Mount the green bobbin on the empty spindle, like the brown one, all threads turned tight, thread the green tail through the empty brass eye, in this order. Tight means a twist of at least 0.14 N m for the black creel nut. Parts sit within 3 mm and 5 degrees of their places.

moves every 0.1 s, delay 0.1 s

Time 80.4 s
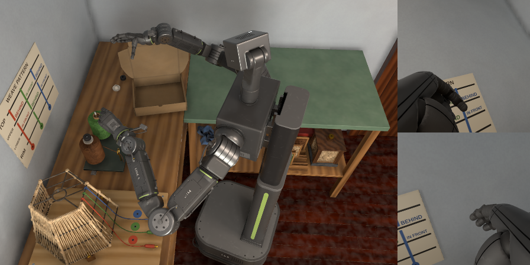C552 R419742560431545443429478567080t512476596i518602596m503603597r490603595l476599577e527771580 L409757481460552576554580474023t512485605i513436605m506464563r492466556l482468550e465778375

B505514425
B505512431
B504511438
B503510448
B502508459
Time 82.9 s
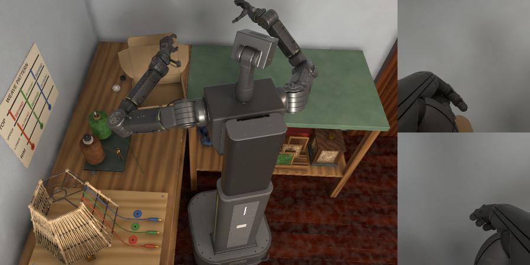C552 R544742625414545523514478596080t512476596i518602596m503603597r490603595l476599577e623771548 L474757588539552576510580441023t512485605i513436605m506464563r492466556l482468550e419778481

hold
hold
hold
hold
hold
L496503496499499499500
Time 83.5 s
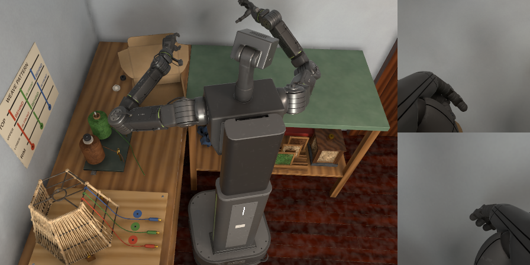C552 R545741625414545524515478596080t512476596i518602596m503603597r490603595l476599577e623771547 L475757589540552576509580441023t512485605i513436605m506464563r492466556l482468550e419778483

L490507493498497497500
L480515488496493494500
L471522484494490492500
L462530480492487489500
L455534478490486487500
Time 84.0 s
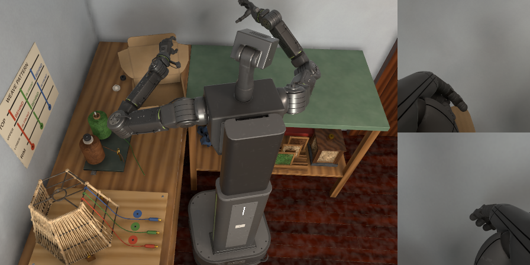C552 R545741625414545524515478596080t512476596i518602596m503603597r490603595l476599577e623771547 L468763585537553576520576438023t512485605i513436605m506464563r492466556l482468550e419780474

L449538479489484486500
L447539481489483486500
L445539483489482487500e503503467
L444539485489482487500e503502473
L444539487489481487500e503502479
